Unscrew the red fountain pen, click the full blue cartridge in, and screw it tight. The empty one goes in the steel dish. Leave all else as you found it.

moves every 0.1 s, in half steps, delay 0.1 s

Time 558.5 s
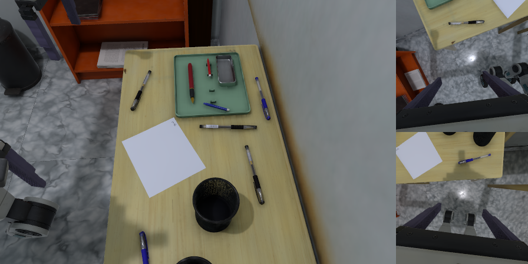C558 R428617279500600500485500401128e396568213 L416623398500600500485500401128e346566425

hold
B504500499
B515500496
B530500492
B543500489
B552499486
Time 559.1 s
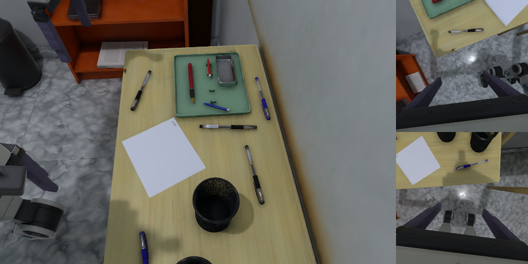C558 R436617276500600500483500401128e401568211 L427623395500600500483500401128e354565423

B557499485
B558499485
B555499486
B549499487
B538500490
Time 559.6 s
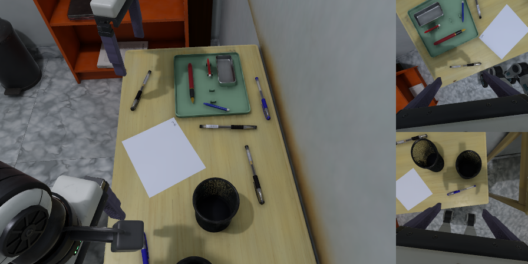C558 R466617263500600500478500403128e427568201 L463623383500600500478500402128e392566416

B524500493
B510500497
hold
hold
hold
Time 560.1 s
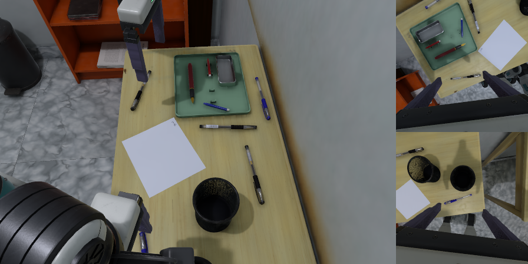C558 R474617260500600500476500403128e437568197 L473623380500600500476500403128e406566412

hold
hold
R487514534514542508460e498492499 L500500500500500500460
R475530570528586521460e500508496 L500500500500500500460
R465530592535596534460 L500500500500500500460
R458524606540592542460 L500500500500500500460
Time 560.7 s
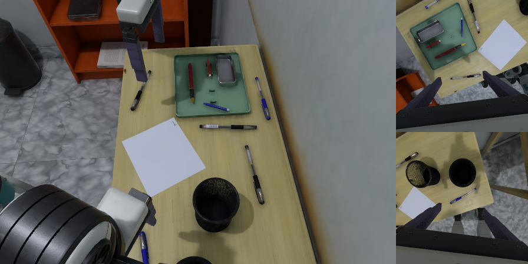C558 R472619265496600507455505411126e436568197 L473623380500600500476500403128e406566412

R453512617543588555460e507574494 L500500500500500500470
R453498622546580563460
R460482618545574569460
R466466612545568575461
R482454602545564580500
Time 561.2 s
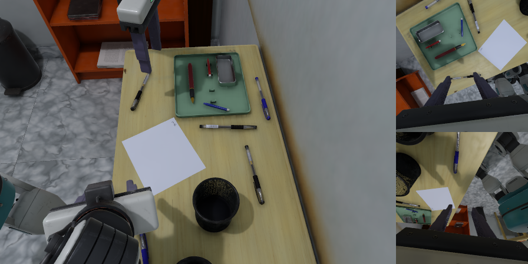C558 R459622298473576559404482480049e438586196 L473623380500600500476500403070e406566412

R498446587542562585500
R514444570538558590500
R530448555535554593500
R540458538529550595500
R546468525524544597500
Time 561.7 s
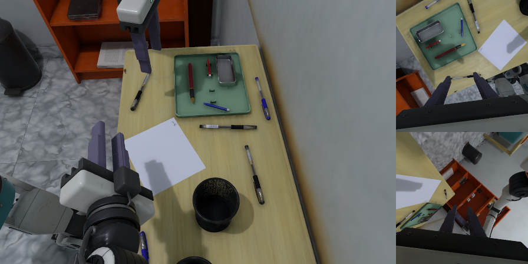C558 R460608320476525594446416509032e435605196 L473623380500600500476500403070e406566412

R546480514518536600500
R541490506513528602500
R525498503506518604500
R508500501502508597500
R500500500499502559500
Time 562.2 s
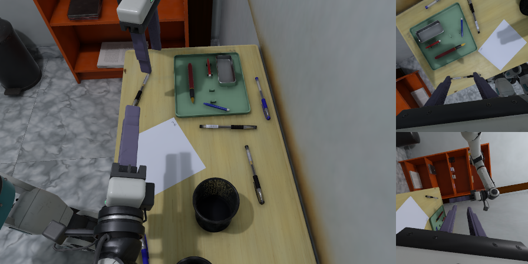C558 R471603324497500600541409501032e432611194 L473623380500600500476500403070e406566412

R501500498500500520500
hold
R500500500
hold
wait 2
R497500501
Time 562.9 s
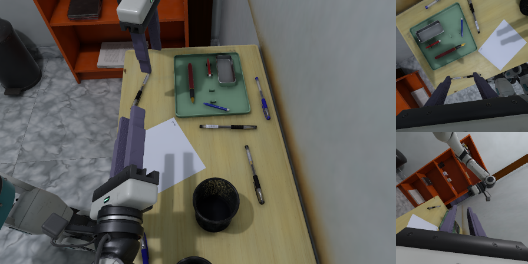C558 R471603324498500600564423501032e432609193 L473623380500600500476500403070e406566412

hold
hold
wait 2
L501502503500494500500
L506504507498484499500e501510503
L508506510496474498500e500518504
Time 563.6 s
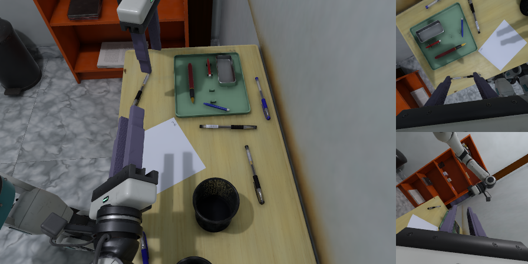C558 R470603324498500600564423501032e432609193 L473623380500600500478500402070e406566412

L511510514496464500500e503518503
L514512517496454500500e505528504
L519514517495448502500e506534505
L521516516495442502500e512534503
L522520514494436504500e517534501
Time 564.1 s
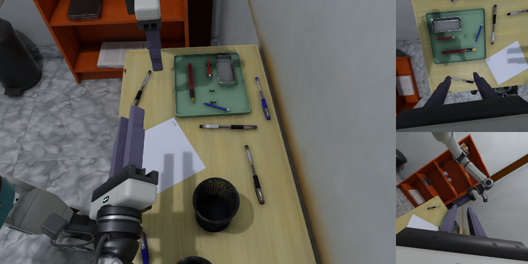C558 R470604324498500600564423501032e432609193 L476626383501600496510496401070e407572413

L527520512496434505500e520534500
L531520510498432505500e526528496
L532518508499432506500e529524494
L532514506500432504500
L533510504502434505500
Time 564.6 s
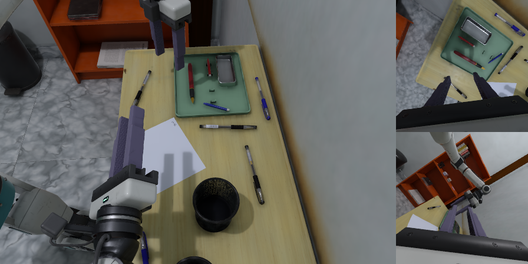C558 R470603324498500600564423501032e432608193 L484631387500600492571494430070e414581412

Re501500498 L532506506504438506500e534512489
L532500506505444502500e529502489
Re500502500 L534494507508442501500e530494487
L529496504508452501500e527494488
L522492505506460501500e520496489
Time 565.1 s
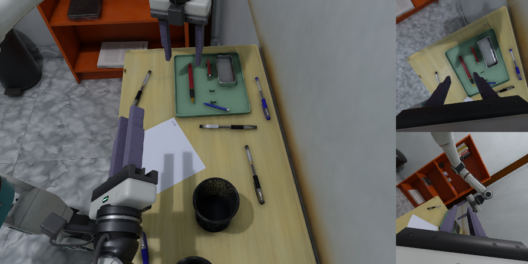C558 R470603324498500600564423501032e432608193 L493632388500600496598500480070e423583409

L515494505504470500500e515496491
Re502500501 L512494503503480499500e511494496
L507496503503488499500
hold
hold
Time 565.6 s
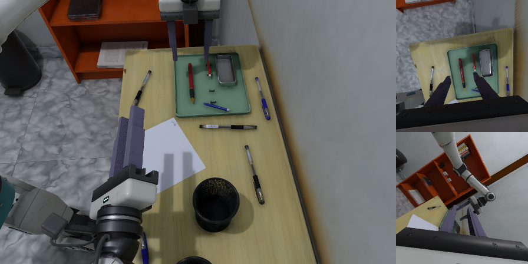C558 R470604324498500600564423501032e432609193 L497631390500600500600500506070e427582408

hold
hold
L501512498500500500460
L499528497
L498550495
L499566493
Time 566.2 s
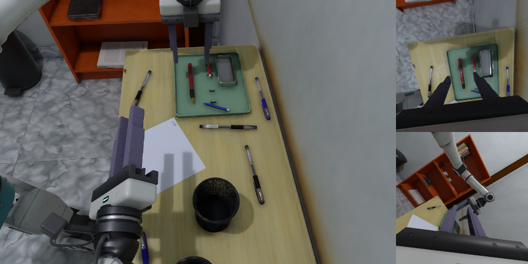C558 R470603324498500600564423501032e432608193 L497634389500600500600500506070e426583408

L498566495500502500500
L499554497
L499538497
L499526497
L500514500
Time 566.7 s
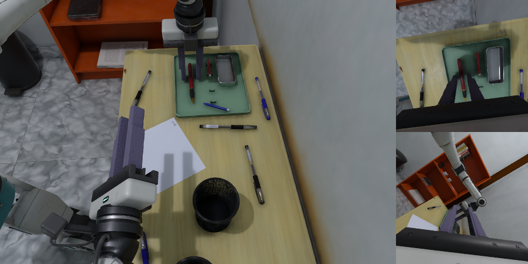C558 R470603324498500600564423501032e432608193 L497649388500600500600500505030e425585409

hold
hold
L500498500500500500470
hold
hold
hold
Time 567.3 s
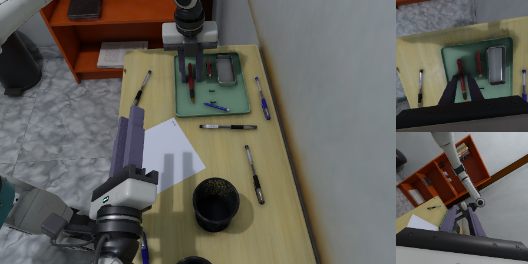C558 R470603324498500600564423501032e432608193 L497651388500600500600500505030e425585409

hold
hold
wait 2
R500500500499500546500 L500488500
R500500500498500591500 L500472500
R500500500498500605500 L499448497
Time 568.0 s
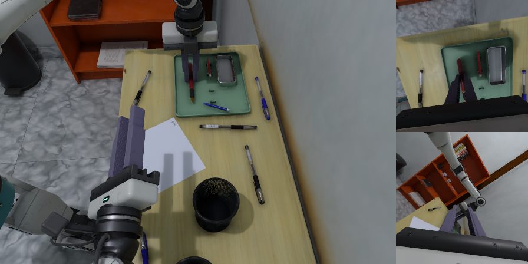C558 R470604324498500600574433501032e433607192 L497650388500600500600500505012e425585409

R500500500500500606500 L494426493
R500500500500500606500 L483410484
R500500500498500607500 L473406472
R500500500498498607500 L460416458
R500500500499500603500 L450430446501502503500
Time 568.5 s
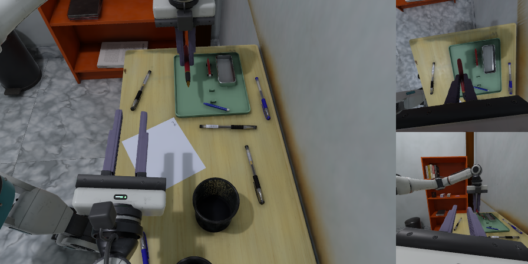C558 R471603324498500600596528502032e435597191 L494629384501600500600499505012e425583408

R500500500499500585500 L452448452
R500500500499500565500 L460464458499502502500
R500500500499500559500e503488499 L465472462e497486501
R500500500499500559500e503480503 L465470462e494478499
R500500500499500559500 L465470462e494476499
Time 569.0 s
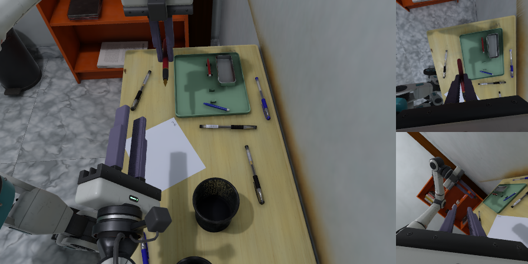C558 R471603324498500600553584501032e436590192 L483616373500600501600500504012e425580408

R500500500500500557500 L465472462e494474499
R500500500499500559500 L465470460499502502500e496472498
R498500499499500574500 L468470450e504472495
R497500501499500590500e503456512 L470474440e517470488
R500500500499500565500 L481484445
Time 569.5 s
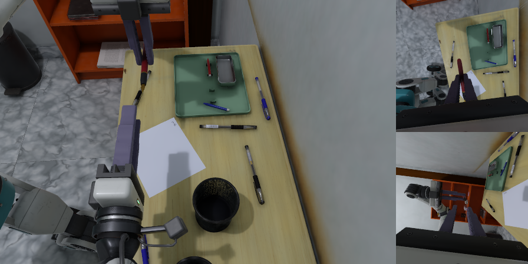C558 R470603324498500600488599500032e437583193 L472607360500600501600500503012e425572408

R503500499499500526500 L493494462
L498498479
L501500494498500499500
hold
hold
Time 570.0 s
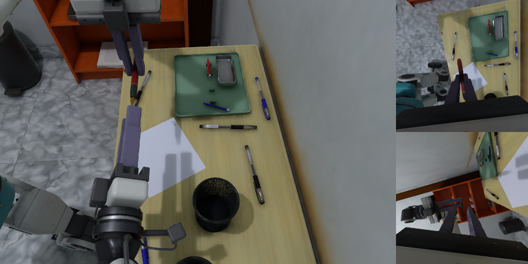C558 R471603324498500600460591499032e437578195 L470605351499600501600501503012e428568405

R499500511500500500494e505496513
R498500523e507490523 L502502501
R498500539e510490535 L501504503
R499502550
R501500551500500500495
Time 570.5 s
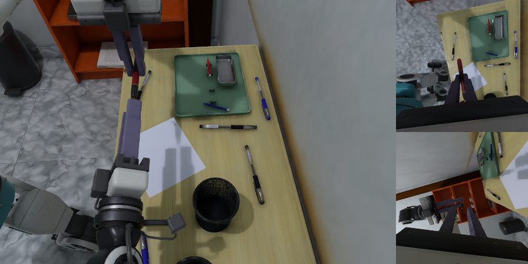C558 R470603329497500600460591499026e439577200 L470605352500600500600500503012e428569405

R499500546
R499500535
R501500522
R499500511
hold
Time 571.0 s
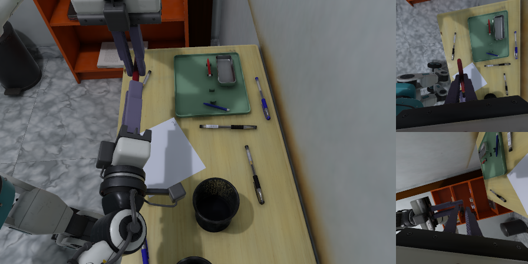C558 R470603340497500600460591499021e441579209 L470605352500600500600500503012e428569405

hold
R500498500500500500487
hold
R500500500
hold
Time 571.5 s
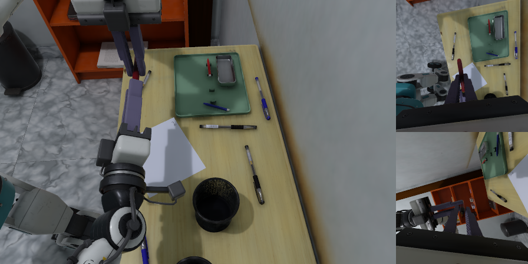C558 R470603340497500600460591499021e441579209 L470605352500600500600500503012e428569405

hold
hold
hold
R500500500500500500495
R500500500500500500504
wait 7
L498500499
hold
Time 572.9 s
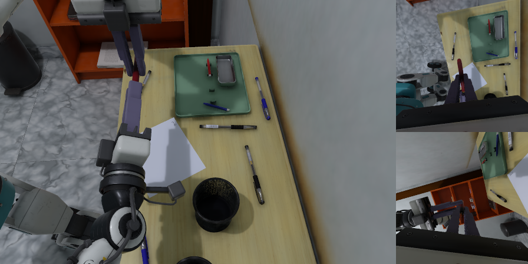C558 R470604340497500600460591499013e441579209 L470605352500600500600500503012e428569405

L498500499500502500500
hold
hold
R503500499501500454500
R503500499501500406500
R502498501501502391500
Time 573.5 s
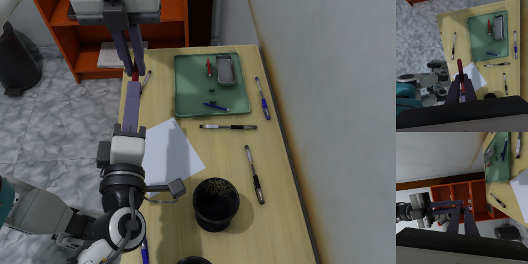C558 R470604340497500600483598500013e441580209 L470605352501600500600499503012e428569406

R502498501501502391500
R502500501501500391500 L499502502
R502500501501500391500 L500502504
R502498501501500391500 L499502506
R501498498501500391500 L499502506
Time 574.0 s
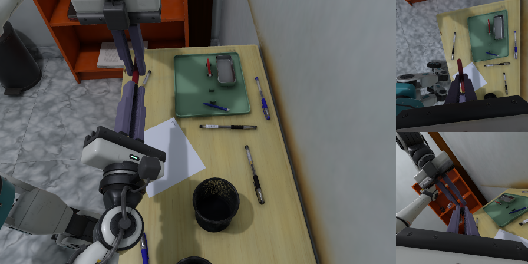C558 R470604341498501600577564501013e440589206 L470605352500600500600500502012e428569406

R502498496503500392500 L499502508
R502498496503500392500 L499502508
R502498496503500392500
R502498495503500392500
R502498495503500392500
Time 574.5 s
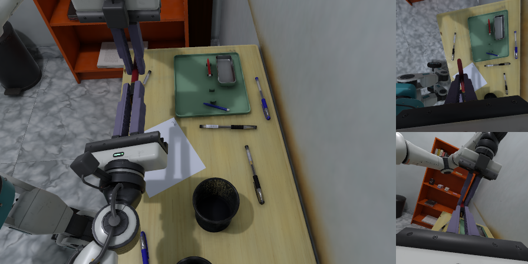C558 R470604341498500600597476502013e439598206 L470605352500600499600500502012e427570406

R502498495503500392500
R502498495503500392500
R501498494503500392500
R501498494503500392500
R501498494503500392500
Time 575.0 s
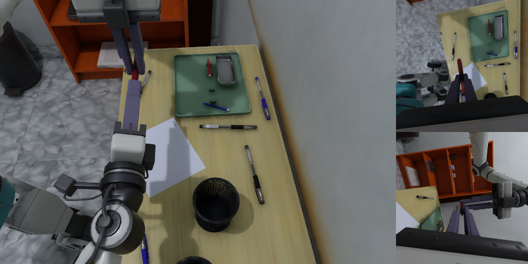C558 R470604341497500600517401501013e437607207 L470605352500600499600500502012e427570406

R502498495503500392500
R502498495503500392500
R501500494503500392500
R501500494503500392500
R502500495503500392500
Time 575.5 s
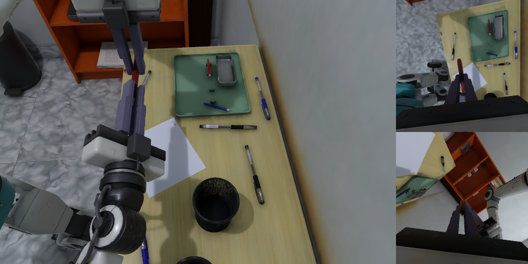C558 R470604341497500600423436498013e434616210 L470605352500600499600500502012e427570406

R502498496501500391500
R502498495501502391500
R502498495503500392500
R502500495503500392500
R502500495503500392500
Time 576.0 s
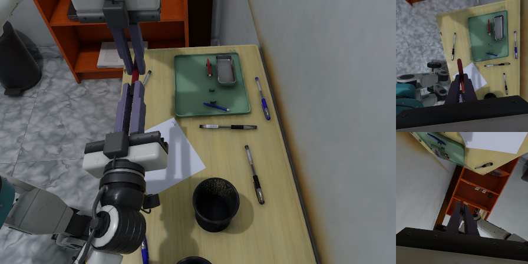C558 R470604341497501600406534497013e430624214 L470605353500600499600500502012e427570406

R502498495503500392500
R502498495501502391500
R502498495502502389500
R502498495503500398500
R502498495502500437500
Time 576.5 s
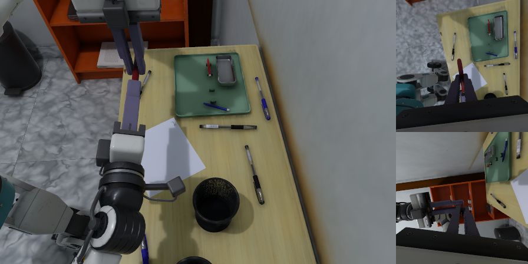C558 R470604341497501600482598499013e427629219 L470605352500600499600500502012e427570406

hold
hold
hold
R502498495502502501510
R502498495502502501509
hold
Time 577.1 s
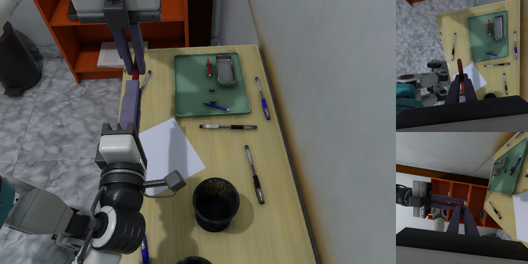C558 R470604341498500600501600500013e426630220 L470605353500600499600500502012e427570406

hold
R499498497
hold
R497500503499498526500
R497500501499498570500
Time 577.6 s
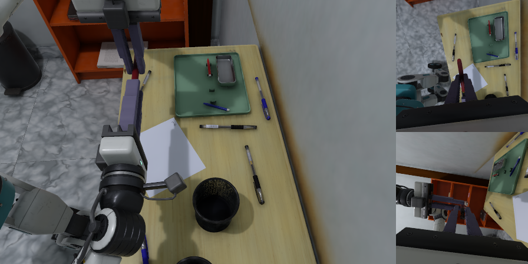C558 R470603340498500600498600500022e426631219 L470606353500600500600500502012e427570406

R500500500498500600500
R500500500499500609500 L502500496
R500500500499500609500 L501500494
R500500500499500609500 L501500494
R500500500500500610500e511478481 L500500496
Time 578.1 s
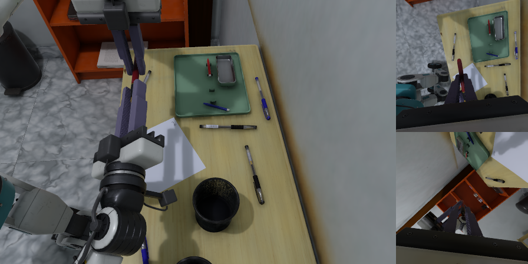C558 R470603340498500600417556498022e429627216 L470606352500600500600500502012e427569406

R500500500499500609500
R500500500499500607500
R500500500499502609500
R500500500499500609500
R498500499499500609500
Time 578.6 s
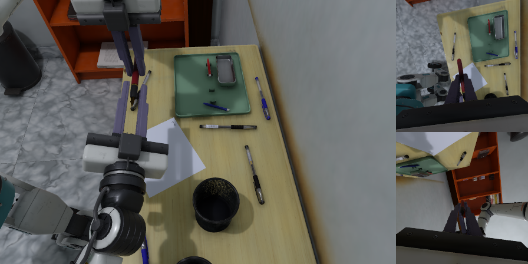C558 R470603340498500600410456498022e432620211 L470606352500600500600500502012e428569406

R500502500499500609500
R500500500499500607500
R500500500499500607500
R500500500499500609500
R500500500499500609500
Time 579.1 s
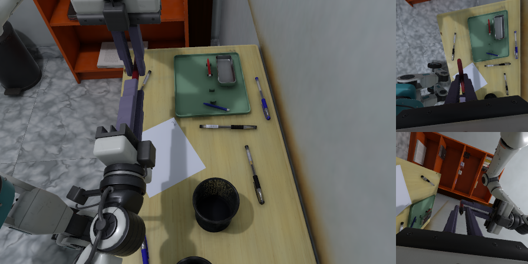C558 R470603340498500600493400499022e435612208 L470606352500600500600500502012e428569406

R500500500499500609500
R500500500499500607500
R500500500498500607500
R500500500497500608500
R500500500499500609500
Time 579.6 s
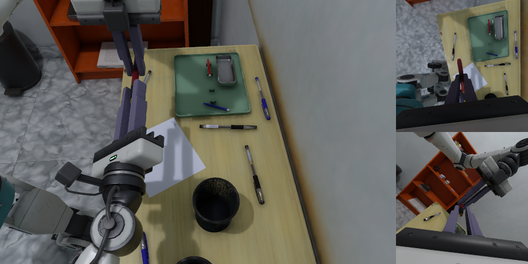C558 R470603340498500600583444502022e438603206 L470606352500600500600500502012e428569406

R498500499499500607500
R498500499499500607500
R500500500499498609500
R500500500499498609500
R500500500499500607500
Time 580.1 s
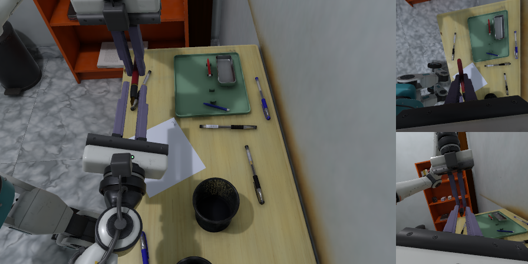C558 R470603340498500600594534502022e440594205 L470606352500600500600500502012e428569406

R500500500499500607500
R500500500499500609500
R500500500499500609500
R497500501499500607500
R499500502499500607500
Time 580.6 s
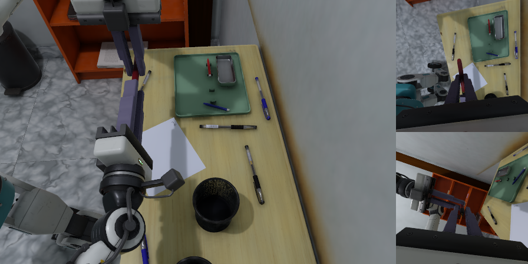C558 R470604340498500600507600500022e441585207 L470606352500600500600500502012e428569406

R500500500498500582500
R501500498498500539500
hold
hold
R499500502501500498487
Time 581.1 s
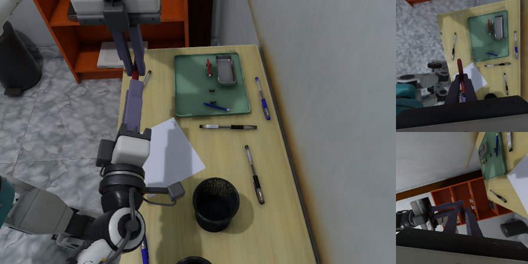C558 R470603340498500600460591499022e441579209 L470606352500600500600500502012e428569406

hold
R500500500500500500500
hold
hold
hold
R500498500501500474495
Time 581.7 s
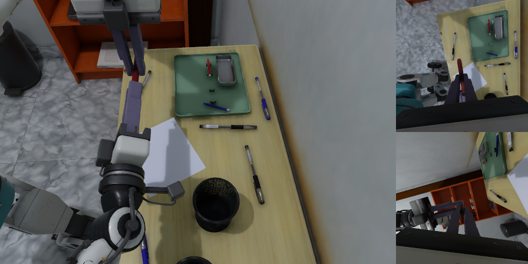C558 R470604340498500600460592499013e441579209 L470605352500600500600500502012e428569406

R500498500501500430504
R500498500503500402500
R501498498502500393500
R502498501501500391500
R502498501501500391500 L498500504
